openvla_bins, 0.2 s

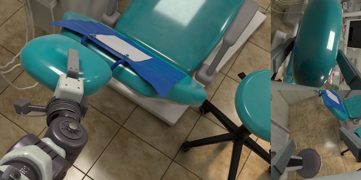R 538 187 435, -72 -8 69, 51 -73 45, 104. L -158 -39 744, -14 -59 80, 38 -77 -50, 97. Camera 1772, 8 -44 -89

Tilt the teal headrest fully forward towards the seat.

128 128 128 128 128 128 255 128 128 128 128 128 128 146
